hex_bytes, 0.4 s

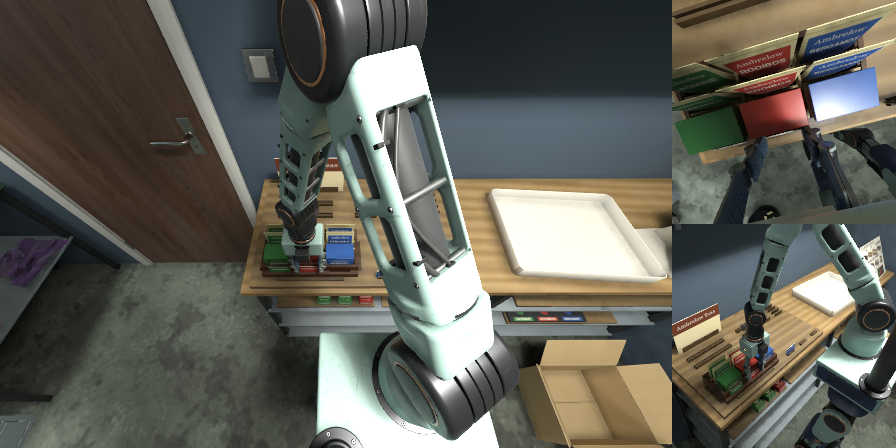R -80 690 333, -1 100 1, 100 1 0, 59. Base. Head 0 55. Camera 1581, 0 82 57, 100 0 0

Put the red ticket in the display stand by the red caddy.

800800839800800800A34800800800800800
